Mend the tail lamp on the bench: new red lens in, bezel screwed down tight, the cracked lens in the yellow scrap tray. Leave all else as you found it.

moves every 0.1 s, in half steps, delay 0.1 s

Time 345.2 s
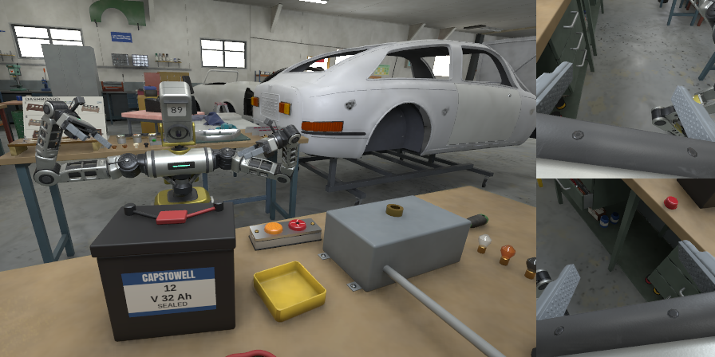C520 R350563488581548465487457411110e276602516 L474576504412533467471518594110e520614568

hold
R500498500 L500498500
R500490500e500490500 L500490500e500490500
R500480500e501482497 L500482500e500480500
R500472500e501474497 L500472500e501472502
R500466500e499464503 L500466500e499466498
R500456500e497454508 L500456500e498458496
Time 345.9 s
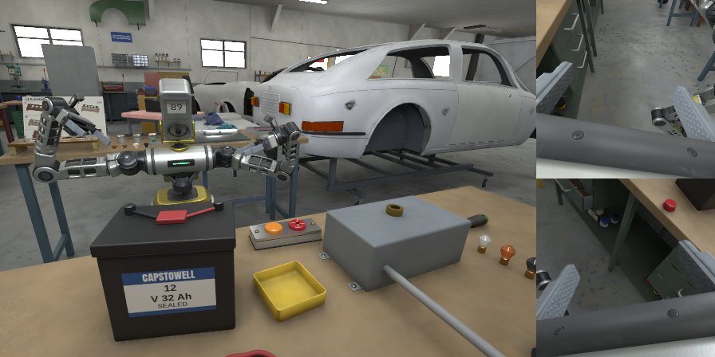C520 R350559488581548465487457411110e276598516 L474572504412533467471518594110e520610568

R500448500e497446508 L500450500e500452496
R500448500e497446508 L500450500e500452496
R500456500e498454505 L500456500e499456498
R500460500e500460500 L500458500e500460500
R500460500e501460497 L500458500e501458502
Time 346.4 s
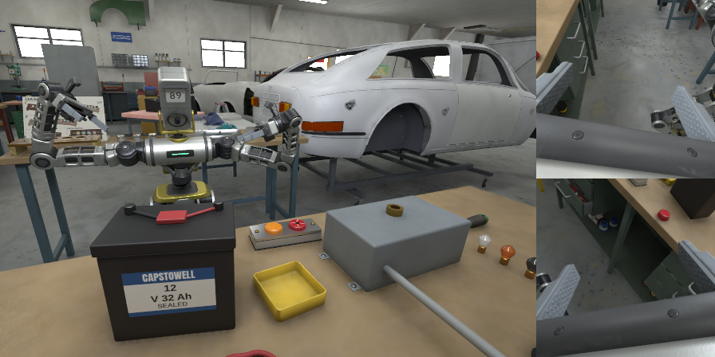C520 R350546488581548465487457411110e275584519 L474559504412533467471518594110e520598567

R500462500e502464495 L500462500e501460502
R500460500e500462500 L500462500e500462500
R500460500e498460501 L500462500e500462500
R500462500e500462500 L500462500e500460500
R500464500e501464497 L500462500e501462502
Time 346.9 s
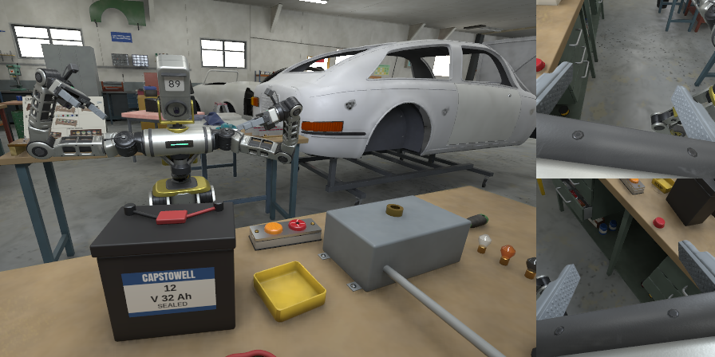C520 R350535488581548465487457411110e275573519 L474548504412533467471518594110e520587567

R500464500e501464497 L500462500e500462500
R500462500e501464497 L500462500e500462500
R500460500e498460501 L500460500e500460500
R500460500e500460500 L500462500e500462500
R500460500e500460500 L500460500e500460500
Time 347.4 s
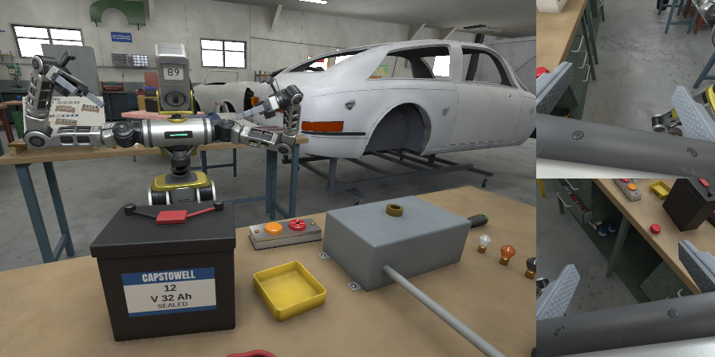C520 R350525488581548465487457411110e275563518 L474538504412533467471518594110e520576567

R500462500e501464497 L500462500e500462500
R500462500e500462500 L500462500e500462500
R500462500e499462503 L500462500e500462500
R500464500e500466500 L500464500e501464502
R500466500e501468497 L500466500e501466502
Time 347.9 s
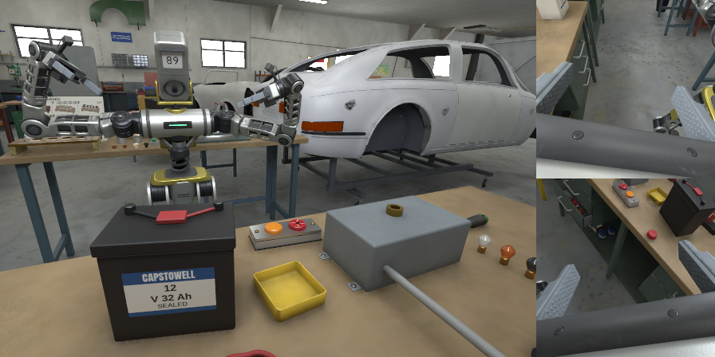C520 R350514488581548465487457411110e275552518 L474527504412533467471518594110e520565567

R502468499e501468497 L500468500e500466500
R500466500e500466500 L500466500e500466500
R500464500e500464500 L500466500e500466500
R500464500e500464500 L500464500e500464500
R500468500e501470497 L500468500e501466502
